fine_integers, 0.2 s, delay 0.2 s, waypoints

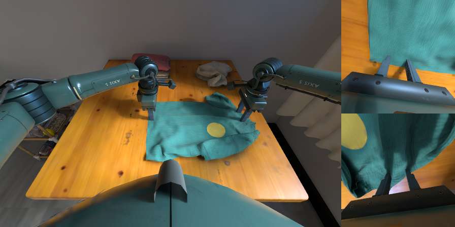R 500 -294 765, 1 1 -100, 100 -1 1, 40. L 507 77 765, 0 0 -100, -100 0 0, 40. Base. Head 0 48. Camera 108 0 1205, 67 0 -74, 0 -100 0
49952,-29441,76455,22351,22044,170,3983,50671,7677,76482,22185,-22240,-28,3958,0,0,0,4,8370

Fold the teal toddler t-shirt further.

49943,-29436,76245,22357,22074,200,3053,50681,7673,76390,22082,-22319,-84,2786,4,-6,0,4,8363
